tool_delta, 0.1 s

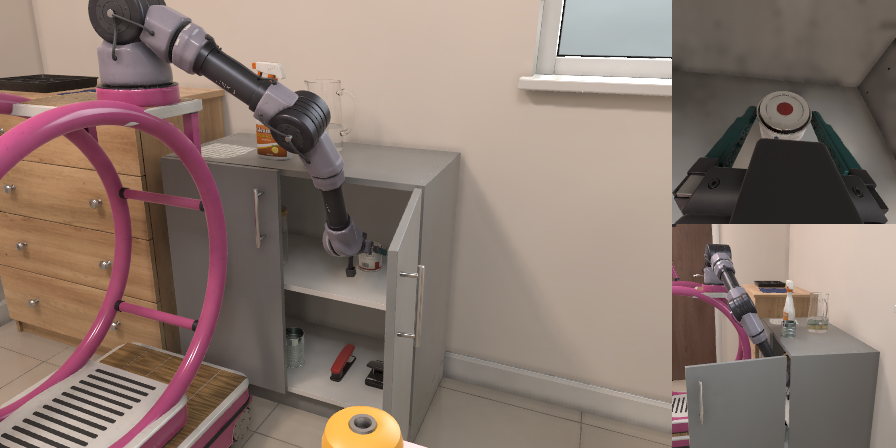R 106 664 1580, 36 47 81, 91 0 -41, 80. Camera 1172, 0 34 94, 100 0 0

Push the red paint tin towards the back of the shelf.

R494499490500500500500
